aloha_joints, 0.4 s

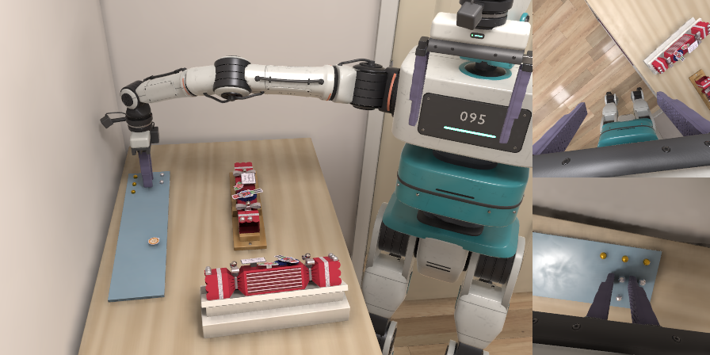R joints 104 60 119 43 -127 -69 -36, 189 -802 24, 1 0 -100, -85 -53 -1, 26. L joints 149 0 -109 60 149 -106 58, 372 -13 459, 0 0 -100, 0 -100 0, 128. Torso joints 380. Base. Camera 1179 25 856, -76 -35 -55, -42 91 0
[2.600, 0.003, -1.905, 1.050, 2.608, -1.855, 1.021, 1.00, 1.822, 1.041, 2.082, 0.755, -2.218, -1.202, -0.624, 0.20, 0.380, 0.000, 0.000, 0.000]

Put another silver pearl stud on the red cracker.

[2.600, 0.003, -1.905, 1.050, 2.608, -1.855, 1.021, 1.00, 1.809, 1.044, 2.094, 0.754, -2.215, -1.196, -0.625, 0.00, 0.380, 0.000, 0.000, 0.000]
